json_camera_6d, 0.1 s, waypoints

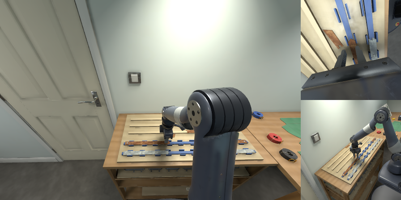R 99 247 702, -1 81 59, 1 59 -81, 31. Base. Camera 674, 0 -81 -59
{"arm": {"position": [0.099, 0.247, 0.702], "rotation": [1.000, -0.001, 0.011, 0.010, 0.590, -0.807], "gripper": 0.031}, "base": [0.000, 0.000, 0.000]}

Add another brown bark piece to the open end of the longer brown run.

{"arm": {"position": [0.176, 0.227, 0.727], "rotation": [1.000, -0.002, 0.013, 0.012, 0.587, -0.809], "gripper": 0.031}, "base": [0.000, 0.000, 0.000]}
